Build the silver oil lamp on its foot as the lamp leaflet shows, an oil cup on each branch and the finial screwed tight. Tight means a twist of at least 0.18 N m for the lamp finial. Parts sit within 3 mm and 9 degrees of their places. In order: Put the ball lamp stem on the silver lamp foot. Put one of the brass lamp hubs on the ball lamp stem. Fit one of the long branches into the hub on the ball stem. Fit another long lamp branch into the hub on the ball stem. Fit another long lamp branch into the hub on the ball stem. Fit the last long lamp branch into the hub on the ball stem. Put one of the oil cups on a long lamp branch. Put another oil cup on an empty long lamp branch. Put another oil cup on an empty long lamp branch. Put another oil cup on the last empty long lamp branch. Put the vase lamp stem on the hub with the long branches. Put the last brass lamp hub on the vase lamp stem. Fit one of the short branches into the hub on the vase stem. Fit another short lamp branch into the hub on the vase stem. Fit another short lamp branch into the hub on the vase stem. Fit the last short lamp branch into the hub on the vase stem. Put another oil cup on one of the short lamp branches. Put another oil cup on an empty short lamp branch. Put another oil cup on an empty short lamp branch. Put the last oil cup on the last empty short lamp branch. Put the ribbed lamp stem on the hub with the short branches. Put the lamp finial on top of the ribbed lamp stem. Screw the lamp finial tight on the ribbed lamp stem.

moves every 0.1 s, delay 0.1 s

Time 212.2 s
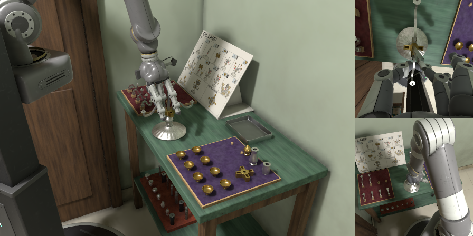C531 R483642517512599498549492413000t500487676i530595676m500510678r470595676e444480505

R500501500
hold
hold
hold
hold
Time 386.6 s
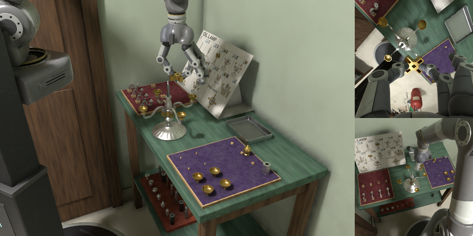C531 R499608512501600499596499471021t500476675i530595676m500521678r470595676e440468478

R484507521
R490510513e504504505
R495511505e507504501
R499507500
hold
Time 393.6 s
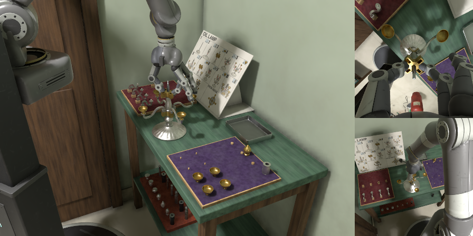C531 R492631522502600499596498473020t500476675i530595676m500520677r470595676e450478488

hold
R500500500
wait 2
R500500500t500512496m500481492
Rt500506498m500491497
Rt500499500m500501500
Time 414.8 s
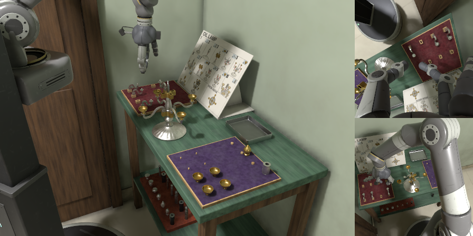C531 R463627571492600501503500600025t500475676i530625657m500523678r470625657e455488503

R483520527500484501500
R484520527501483501500
R484520527501483502500
R484519527500483502500
R486524525502486502500
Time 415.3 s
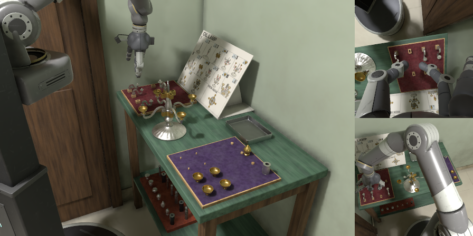C531 R455637584489599498474500597025t500475676i530625657m500523678r470625657e457500513

R489532521504490503500
R494533515504493503500
R497529510503496502500
R498523505503498501500
R499516500
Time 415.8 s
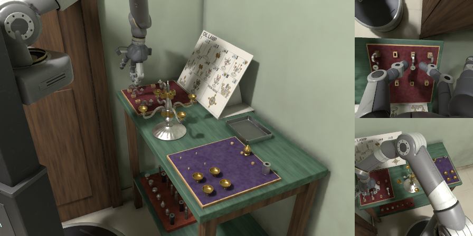C531 R451653593485599500459494591025t500475676i530625657m500523678r470625657e460515523

R501508499
hold
R500500500
hold
hold
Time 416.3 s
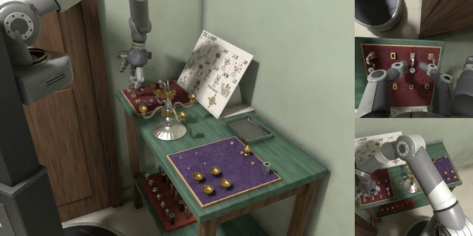C531 R451656593485599501459493591025t500475676i530625657m500523678r470625657e461518524

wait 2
R500501500m500499500
R501503500t500504499i500498501m500493498r500498502
R501506500499500500500t500501500i500500499m500498500r500501500
R501507500t500505499i500499501m500493498r500498502
R499507499t500499501i500502499m500502501r500501500
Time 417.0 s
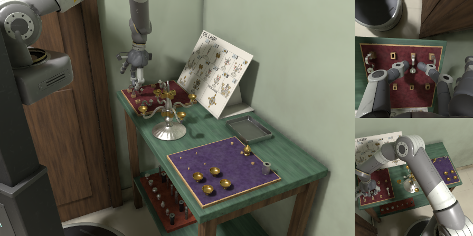C531 R451658593485599500459493591020t500477675i530623658m500520677r470625657e461519524

R499507498t500499501
R500507499
R500506500
R500504501
R500502501
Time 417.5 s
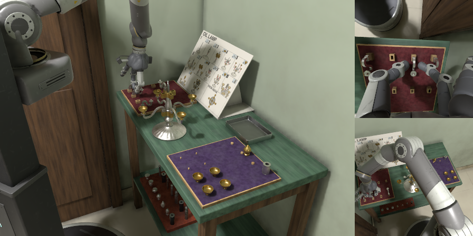C531 R451662593485599500459494591021t500476676i530625657m500521678r470624658e462522525

hold
hold
R500501500
hold
R500501499
hold
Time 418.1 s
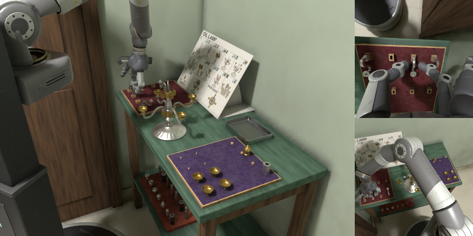C531 R451662593485599500459493591021t500476676i530625657m500521678r470624658e462523526

hold
R500500500
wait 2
Rt500505500m500496500
hold
Rt500506500m500495500
Rt500506500m500496500
Rt500505500m500496500
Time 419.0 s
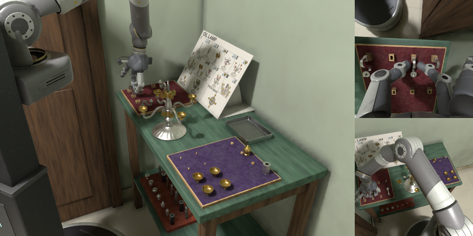C531 R451662593485599500459493591013t500481676i530625657m500517678r470624658e462523526

Rt500505500m500495500
Rt500505500m500495500
Rt500505500m500495500
Rt500503498m500496498
Rt500507496i500497503m500489494r500498502
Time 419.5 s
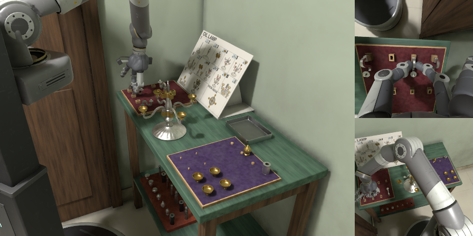C531 R451662593485599500459493591003t500487677i530625657m500513679r470624658e462523526

Rt500511494i500493506m500482491r500494505
Rt500512495i500491508m500482492r500490508
Ri500492506m500482492
Ri500492506r500492506
Ri500494505r500492505
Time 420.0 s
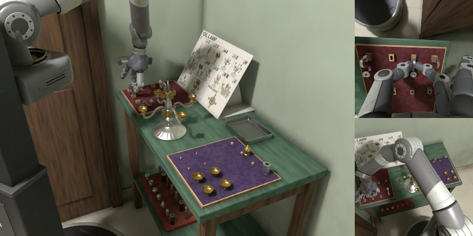C531 R451663593485599500459493591000t500488675i530615665m500512677r470615665e462523526

Rr500492505
Ri500499500r500493504
R500499500i500498501r500493504
R500497500i500495503r500493504
R500495500i500494503r500494503
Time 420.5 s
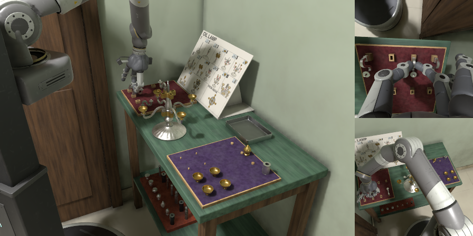C531 R451662593485599500459494591000t500488675i530607670m500512677r470604672e462523526

R500494500
R500494500i500496502r500497501e502498496
R500493500i500495502r500497501
R501493500
R500492500i500496502r500498501
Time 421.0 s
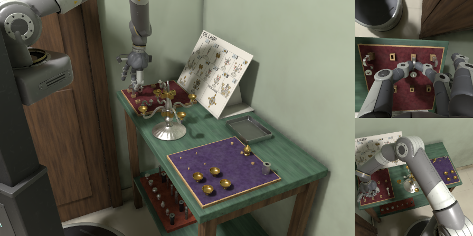C531 R451660593485599500459493591000t500488675i530600674m500512677r470596676e462521524

R500491499
R501486498
R503479496
R505471494
R509469490
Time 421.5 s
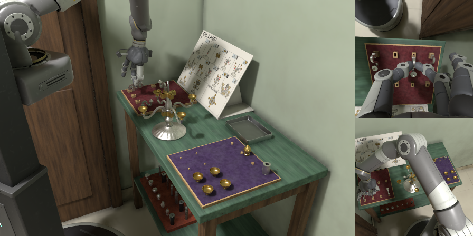C531 R452652592485599500459493591000t500488675i530596676m500512677r470595677e462516521

R513472485
R515473483
R517471482
R516469482
R515469482
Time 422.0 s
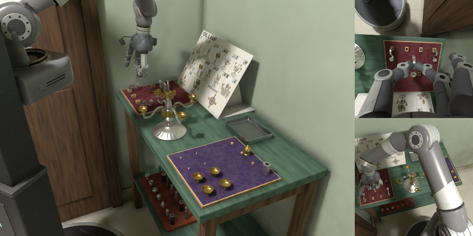C531 R459636584485599501459493591000t500488675i530596676m500512677r470594677e462503510

R515472481e501483476
R517475480
R519479478499499500500
R521483476499498500500
R522485475500498500500
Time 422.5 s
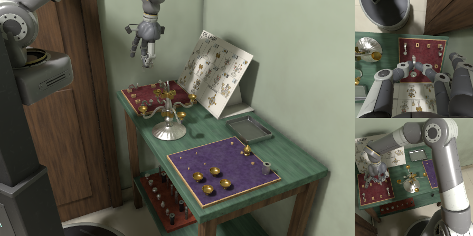C531 R468621573485599500458493591000t500488675i530596676m500512677r470594677e462493497

R522486473500498500500
R522486473500498500500
R521485476500498500500
R521485476499498500500
R522486475499498500500
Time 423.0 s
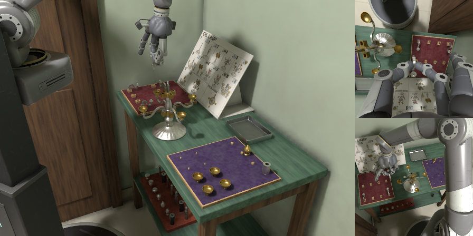C531 R480613559486599501455493589000t500488675i530596676m500512677r470594677e461487485

R522490473500498500500
R520498470e503497479
R518504467e504499480
R518507467e503500482
R517507467e502501483
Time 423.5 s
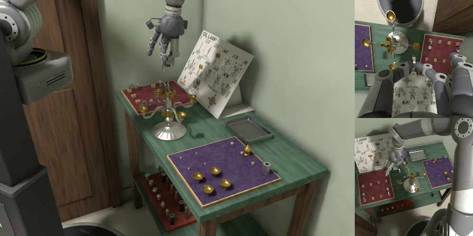C531 R491610543486599500452493587000t500488675i530596676m500512677r470594677e461485474

R516507467e502501483
R514510470499500499500e503502485
R508514476
R503516485
R500513492
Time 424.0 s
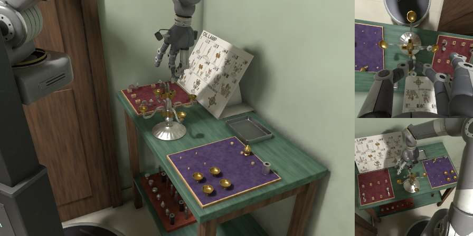C531 R499615526486599500452494587000t500488675i530596676m500512677r470594677e463486465

R499508497
hold
R500500501
hold
hold
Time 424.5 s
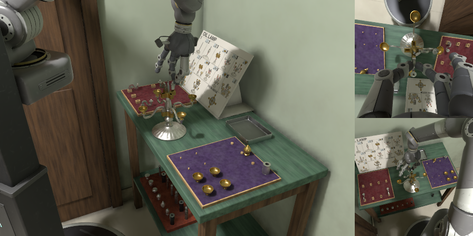C531 R499619524486599499452494588000t500488675i530596676m500512677r470594677e464487465

hold
R499500499501500500500
R499501499
R500502500501499500500
R500502501501498500500
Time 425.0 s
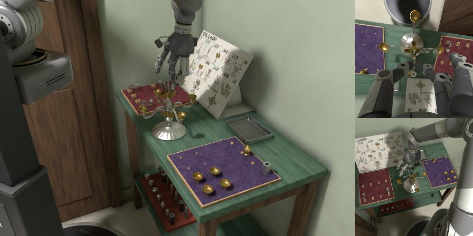C531 R499620524486599500452493587000t500488675i530596676m500512677r470594677e464487464

hold
R500501500
R500502500501500500500
hold
R499501500
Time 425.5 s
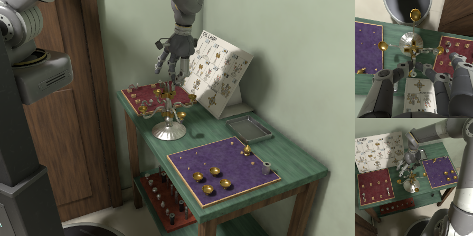C531 R499621524486599502451492587000t500488675i530596676m500512677r470594677e465488464

hold
hold
hold
R500499500
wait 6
R500500500
R500501500
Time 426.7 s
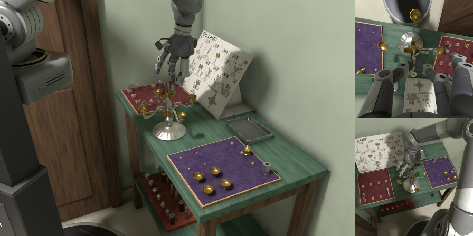C531 R499621524486599502451492587000t500488675i530596676m500512677r470594677e465488464

R501501500
R501501500
hold
hold
R500500500
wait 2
R500500500
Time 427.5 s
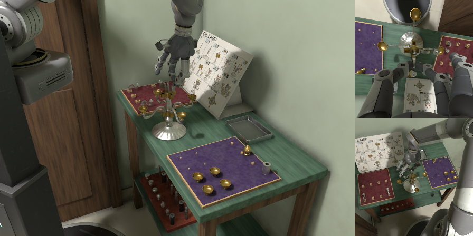C531 R499622524486599502451492587000t500488675i530596676m500512677r470594677e465489464

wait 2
R500500500
R500501499
hold
R500501500
R500502500
R500502500
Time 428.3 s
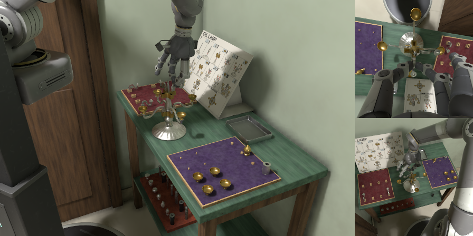C531 R499623524486599502451492587000t500488675i530596676m500512677r470594677e466489464

R500501500
R500501500
R499502500
R499502500
R499502500
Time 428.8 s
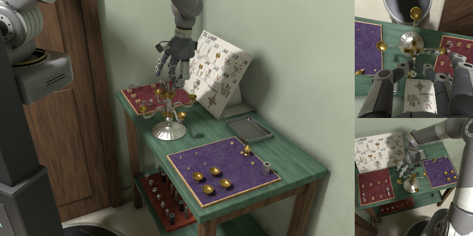C531 R499623524486599502451492587000t500488675i530596676m500512677r470594677e466489464

R499502500
hold
R500501500
R500502500
hold
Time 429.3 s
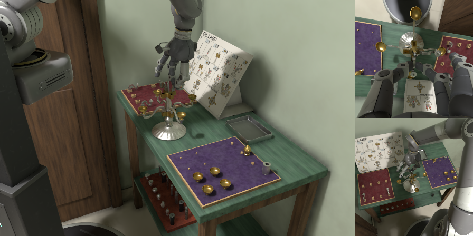C531 R499625524486599502451492587000t500488675i530596676m500512677r470594677e467490465

hold
R500500500
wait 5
Rt500505498i500499500m500491497
Rt500499500i500499500m500499500
Rt500498500i500501500m500501500
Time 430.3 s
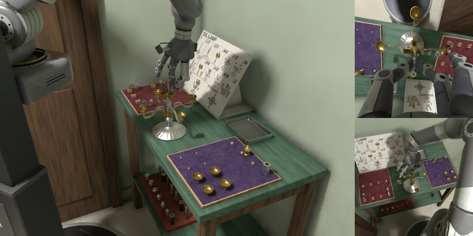C531 R499625524486599502451492587002t500487676i530595676m500512678r470594677e467490465

Rt500497500i500501500m500502500
Rt500497500m500503500
Rt500491500i500508496m500508500r500509496
Rt500490500i500516491m500510500r500517491
Ri500521487m500507500r500522486
Rt500495500i500518487r500518487
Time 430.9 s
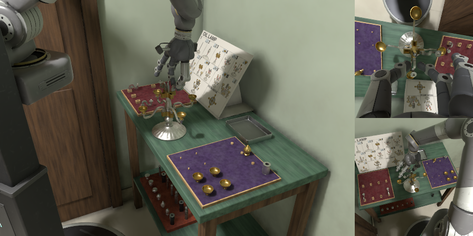C531 R499625524486599502451492587018t500479676i530604672m500520678r470603673e467490464

Rr500513490
Ri500505496r500508494
Ri500503497
Ri500505496
Ri500505496r500500499
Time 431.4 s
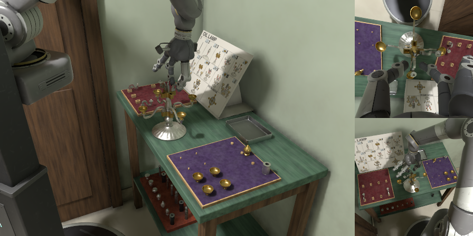C531 R499625524486599502451492587026t500474676i530619662m500523678r470624658e467490464

hold
R500495501i500504496r500503497
R500487501r500503497
R498478506r500503497
R494472515r500503497
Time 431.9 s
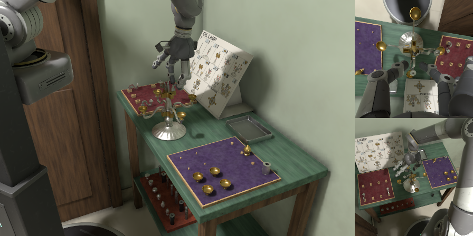C531 R499622525486599502450492586026t500474676i530624658m500523678r470621661e465489464

R488475523r500503497
R482485527499501498500r500503497
R476495529499502497500
R472501531500503496500r500503497
R471505531500503495500r500503497
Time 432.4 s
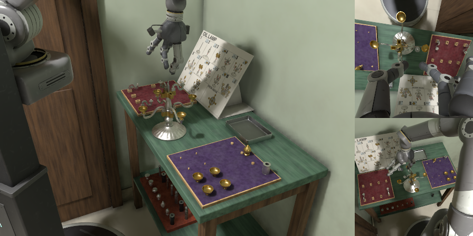C531 R491612537489599501452494587026t500474676i530625657m500523678r470618663e459482471

R472507530500503494500
R472509529500502495500r500505496e492498524
R471511528500502495500r500506495e493500524
R472516526502502496500r500506495
R475522523504501497500r500505496
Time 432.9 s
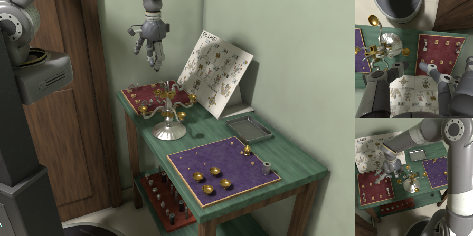C531 R476617553499600501456499590026t500474676i530625657m500523678r470618663e454480485

R477527520505500497500r500505496
R476528519505500497500r500504496
R477529517504500497500
R481530515504500497500r500503497
R488534508503500498500r500503497
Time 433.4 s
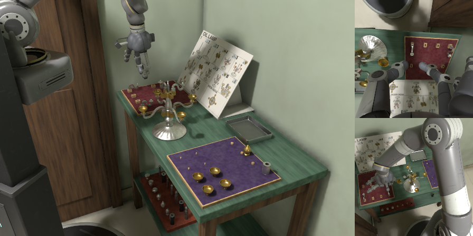C531 R463631565505600508457495590026t500474676i530625657m500523678r470621660e452485500

R497539498
R503538492
R504533490r500503497
R504524491
R503517494r500503497
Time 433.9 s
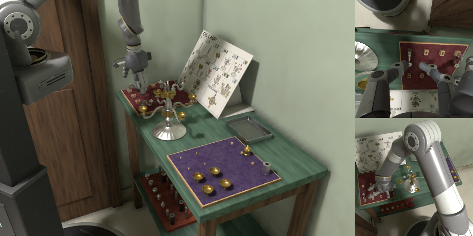C531 R460651565506599510457494590026t500474676i530625657m500523678r470620661e453494514

R503510497r500503497
Rr500503497
Rr500507494
hold
Rr500508493
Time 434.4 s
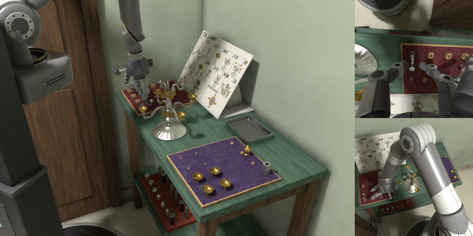C531 R461656563506599510457493590026t500474676i530625657m500523678r470618663e453497517

Rr500503497
hold
R500501500t500502499m500497499
R500502500t500506498i500496503m500491497r500496503e501502501
R501504500t500502499i500500501m500497499r500499500e502503502
